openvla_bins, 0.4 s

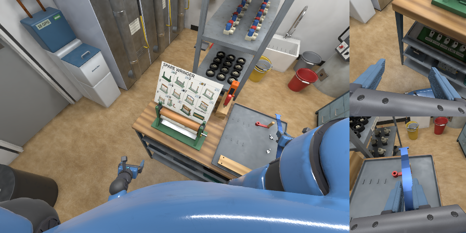R 586 97 787, 27 -31 91, 94 29 -18, 22. L -238 264 844, 2 -20 98, 99 14 1, 94. Base. Camera 1748, 0 -51 -86

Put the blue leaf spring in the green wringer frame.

66 106 118 128 99 79 0 128 128 128 128 128 128 255 128 128 128
